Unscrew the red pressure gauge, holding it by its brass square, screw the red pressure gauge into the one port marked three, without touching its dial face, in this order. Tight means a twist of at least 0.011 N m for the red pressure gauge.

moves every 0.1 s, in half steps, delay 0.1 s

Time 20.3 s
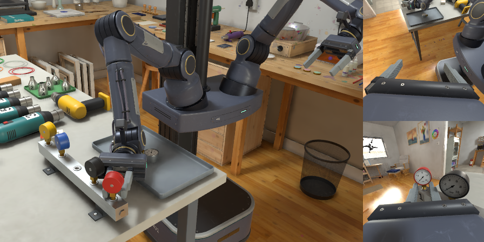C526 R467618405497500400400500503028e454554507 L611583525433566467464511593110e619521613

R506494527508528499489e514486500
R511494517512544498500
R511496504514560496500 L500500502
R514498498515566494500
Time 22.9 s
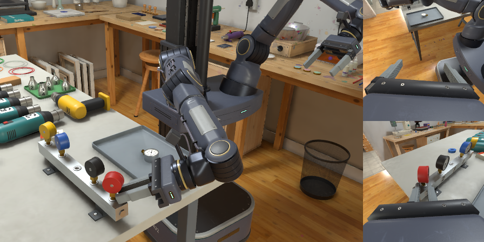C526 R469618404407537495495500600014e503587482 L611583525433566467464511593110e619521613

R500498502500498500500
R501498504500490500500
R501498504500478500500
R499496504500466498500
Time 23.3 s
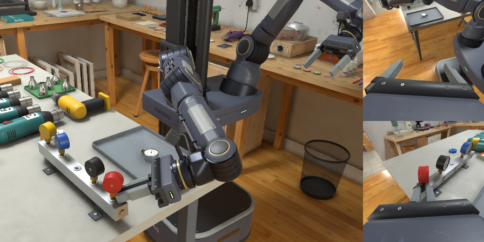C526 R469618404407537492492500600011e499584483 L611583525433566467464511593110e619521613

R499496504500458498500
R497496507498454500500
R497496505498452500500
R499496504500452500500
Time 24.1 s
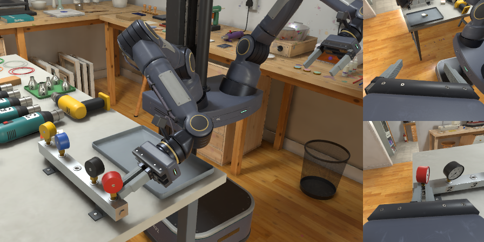C526 R469618406427537443438500579008e472558495 L610583525433566467464511593110e619521613

R500498502500500500509
hold
hold
hold
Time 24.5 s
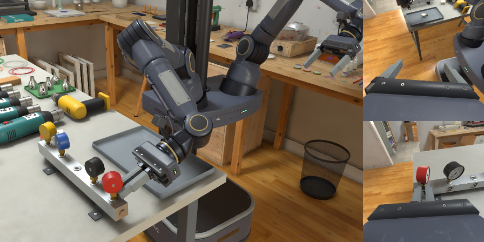C526 R469618406427537442438500579008e472558495 L611583525433566467464511593110e619521613

hold
hold
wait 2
R507494509
R514492514
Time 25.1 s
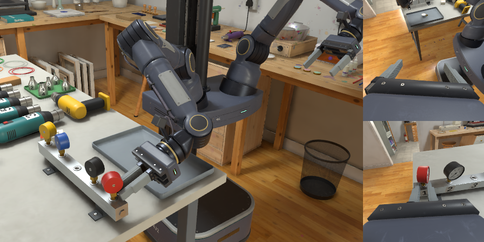C526 R468618405427537443438500579017e472558495 L611583525433566467464511593110e619521613

R518490516
R516492514
R509494509
hold
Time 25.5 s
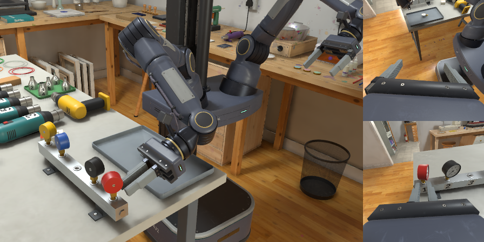C526 R472617408427537443438500579017e472556496 L611583525433566466464511593110e619521613

hold
R502498500500514500500
R501498496502530500500
R495502491502532500500
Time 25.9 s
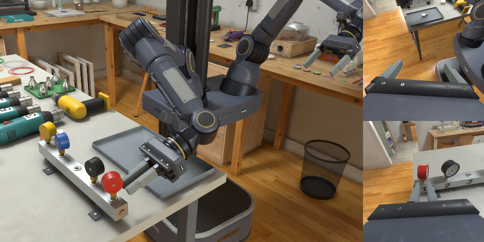C526 R472616408425537446442500581017e474558495 L610583525433566466464511593110e619521613

R486502488500528500500
R480502491500516500500
R483502494
R490500499
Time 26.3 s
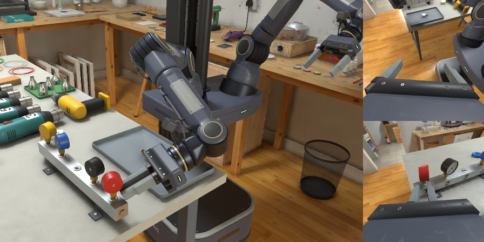C526 R470618405416538462458499591017e480565489 L611583525433566466464511593110e619521613

hold
R500498502
hold
R500498502498500500492
hold
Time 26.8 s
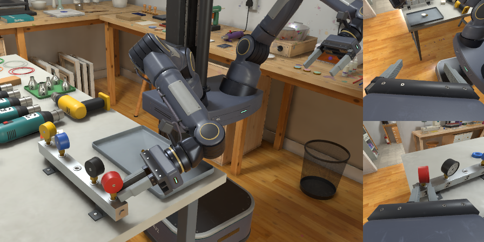C526 R469618405416538462458500591017e480565489 L611583525433566466464511593110e619521613

R500498502500500500500
hold
hold
hold
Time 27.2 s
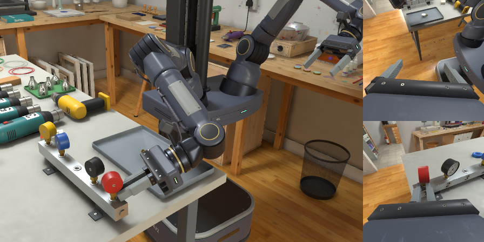C526 R468618405416538462459500591012e480566489 L611583525433566466464511593110e619521613

R500498502500498500500
R500498502500488500500
R501498504498474500500
R499498504498462500500
R499496504500456500500
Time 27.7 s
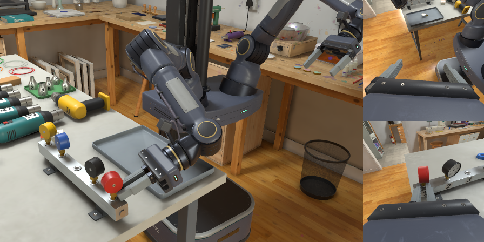C526 R468618405420537453450500586012e477562492 L611583525433566467464511593110e619521613

R497496505502454500500
R496496503500452500500
R496496503500452500500
R496496503500454500500
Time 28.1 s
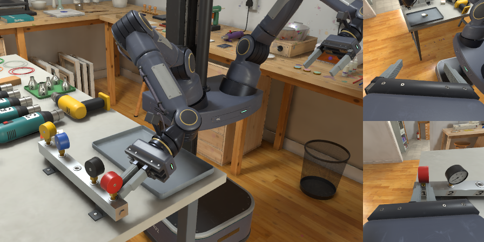C526 R468618406441537428423500563012e466552501 L611583525433566467464511593110e619521613

R496496503500454500500e456480543
R496496503500454500500
R498496500500452500500
R498498502500454500500
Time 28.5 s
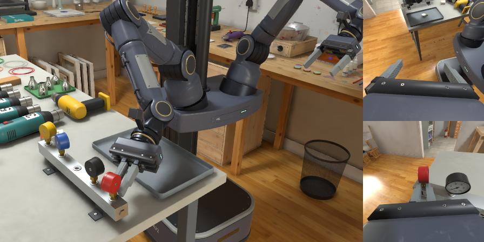C526 R468618406471538412405500532012e456546511 L611583525433566467464511593110e619521613

R498498502498462500500
R498498502500472500505
R498498502500486502500
hold
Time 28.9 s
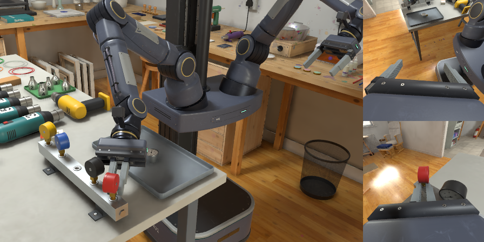C526 R467618406498538407400501502011e446549519 L610583525433566467464511593110e619521613

hold
R498496502
R500492512500504500500
R501490522500510500500
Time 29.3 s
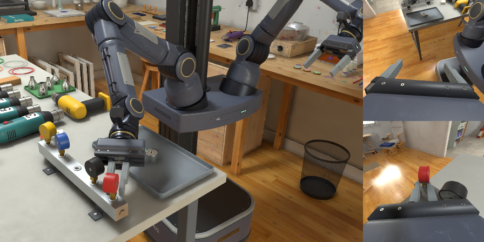C526 R467618406499538407400500501017e445549519 L611583525433566466464511593110e619521613

R506490527500518500500
R508490527500528500500
R510494515498546500500
R514496502498560500500
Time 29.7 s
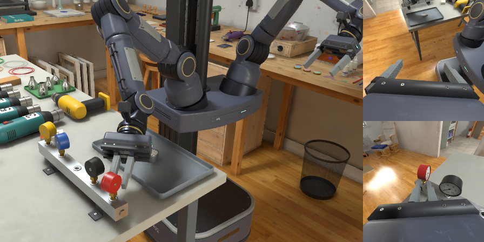C526 R468616411487538408401500514017e451543519 L611583525433566466464511593110e619521613

R516500496500566500500
R516500496502568500500
R513500494502568500500
R513500490500568500500
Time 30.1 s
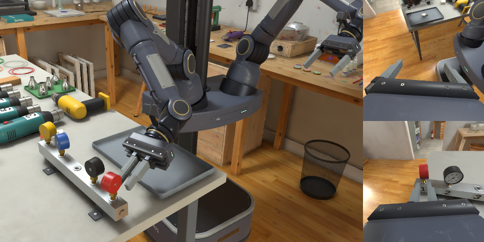C526 R471616410447537423418501557017e464547505 L611583525433566466464511593110e619521613

R510500488500568500500
R511500490500566500500
R507500491500558500500
R501500492500546500500
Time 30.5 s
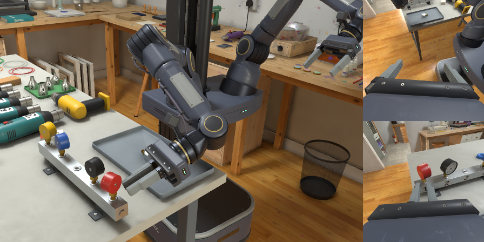C526 R473616407417538459456500590017e481562490 L611583525433566466464511593110e619521613

R497498492500542500500
R493500493500534502500
R485502494498528502500
R479500497498520500500
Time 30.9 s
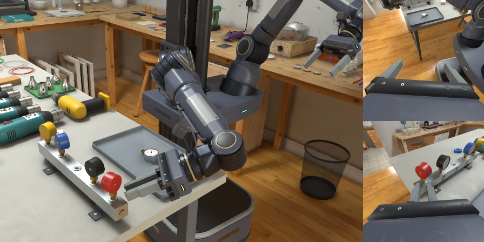C526 R473617405408538487486499599017e497578483 L611583525433566466464511593110e619521613

R480500501498510500500
R482500503
hold
hold
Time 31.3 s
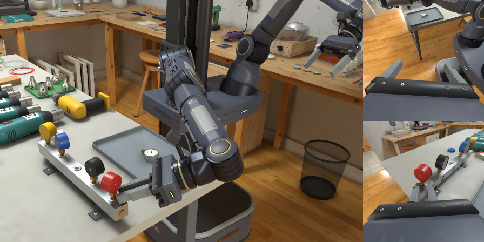C526 R469618404407538496496500600017e504587482 L611583525433566466464511593110e619521613

hold
R510494503500496500500
R521490505500490500500
R525488508500482500500
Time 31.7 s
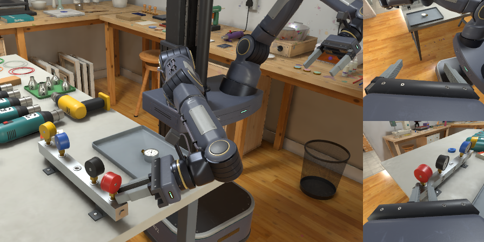C526 R470618404407537495494500600017e503586482 L611583525433566467464511593110e619521613

R522492511500474500500
R512494512500464500500
R500496514500458500500
R494498515500454498500e420434536
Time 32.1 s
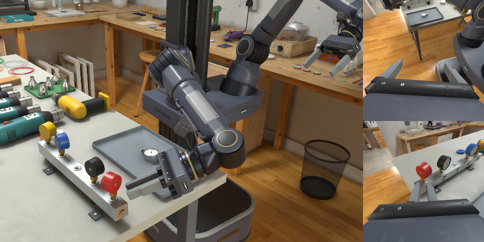C526 R474616406410537477475500597017e491571485 L611583525433566467464511593110e619521613

R494500515500444498500
R492498515500438500500
R488500512502436500500
R485502506502438500500
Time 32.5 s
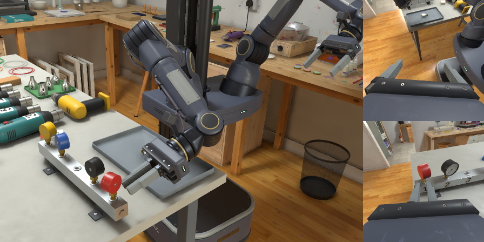C526 R472616408427537443439501579017e474556496 L611583525433566467464511593110e619521613

R484504498502450500500
R484506490500466498500
R488506486500482498500
R490502487500494500500
